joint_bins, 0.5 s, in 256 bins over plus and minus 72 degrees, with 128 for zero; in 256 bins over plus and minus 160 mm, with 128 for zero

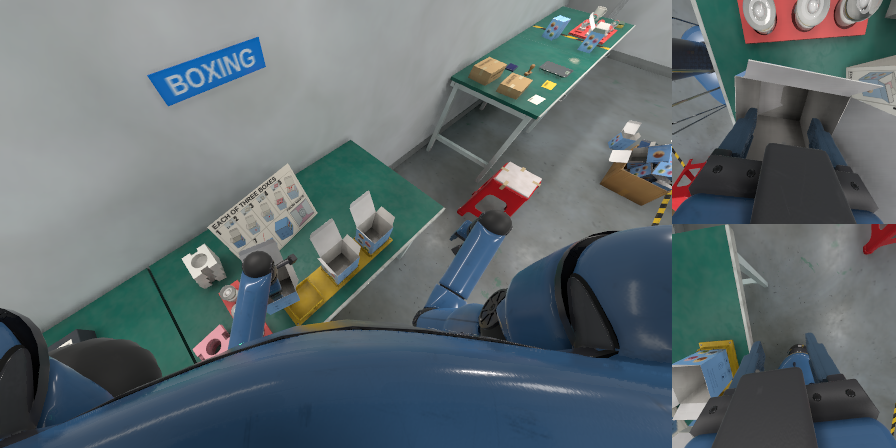R joints 43 3 110 0 -98 7, 384 -502 257, 18 -17 -97, -77 -64 -3, 60. L joints -12 -17 123 -3 -105 120, 321 176 212, 1 4 -100, 94 33 3, 74. Torso joints 831. Base. Camera 96 -8 990, 50 -6 -87, -12 -99 0

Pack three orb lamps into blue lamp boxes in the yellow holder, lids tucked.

128 128 128 128 128 128 162 103 131 115 131 137 179 215 128 128 128 128
